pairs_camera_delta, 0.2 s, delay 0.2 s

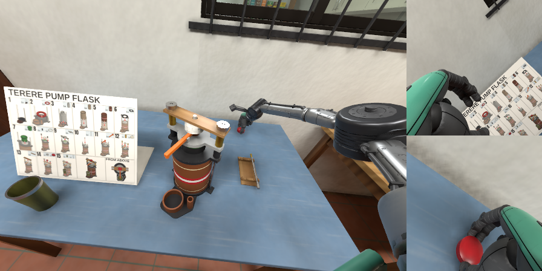R 217 -36 776, -8 77 64, 15 -63 77, 36, tips 15 21 124, 24 72 125, 6 73 125, -10 40 62, -21 39 56. L -455 -91 53, 3 50 86, -30 83 -47, 40, tips 15 -19 124, 24 -74 126, 6 -74 125, -10 -41 66, -21 -39 60. Base. Head -19 27. Camera 469, 8 -76 -64

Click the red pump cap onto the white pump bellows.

R: position x=+1 y=-14 z=-11 grip=-15 thumb thumb_x=+2 thumb_y=+28 thumb_z=-8 index index_x=-2 index_y=-16 index_z=-4 middle middle_x=+0 middle_y=-14 middle_z=-5 ring ring_x=+0 ring_y=+0 ring_z=-4 little little_x=+0 little_y=+0 little_z=-3 | L: position x=+0 y=+0 z=+0 thumb thumb_x=+0 thumb_y=+0 thumb_z=+0 index index_x=+0 index_y=+0 index_z=+0 middle middle_x=+0 middle_y=+0 middle_z=+0 ring ring_x=+0 ring_y=+0 ring_z=+0 little little_x=+0 little_y=+0 little_z=+0 | base forward=+0 left=+0 turn_left=+0.0
